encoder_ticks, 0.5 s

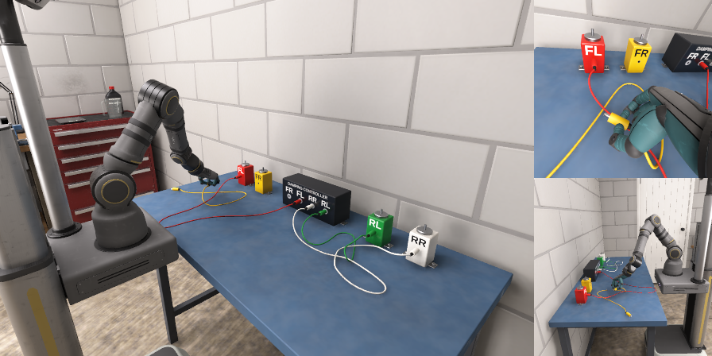R joints 9 31 46 121 81 -35 -19, 471 227 56, 18 49 -85, 80 -58 -17, 3, tips 15 27 90, 15 48 92, 5 37 53. Torso joints 510. Base. Camera -122 -856 526, 60 72 -34, 76 -65 -2
2148,2403,2572,3430,2973,1650,1836,3,15,27,90,15,48,92,5,37,53,510,0,0,2048

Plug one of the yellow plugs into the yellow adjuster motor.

2136,2479,2539,3268,3223,1445,1887,1,15,34,87,16,42,89,5,37,53,510,0,0,2048
